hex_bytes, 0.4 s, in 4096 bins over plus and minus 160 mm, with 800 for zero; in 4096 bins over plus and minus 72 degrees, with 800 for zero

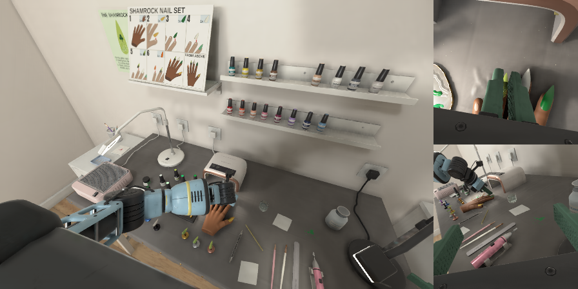R 464 530 86, -59 7 80, 81 9 59, 110. L 27 665 466, -1 83 55, 89 26 -38, 8. Base. Head 19 38. Camera 692, 0 61 79, 100 0 0

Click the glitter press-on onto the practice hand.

8008008008008008000008037DD8037147FE776F23800800800800800
